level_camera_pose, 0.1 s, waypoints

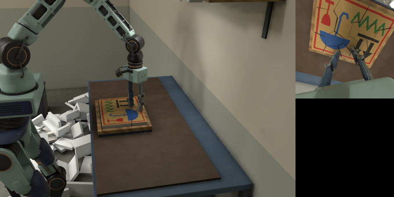R -48 606 1173, 0 100 0, -71 0 70, 48. Base. Camera 683, 1 44 90, 100 -1 0
R488651543500600500429500570048 B500500500

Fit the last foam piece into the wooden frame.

R488651543501600500429501570049
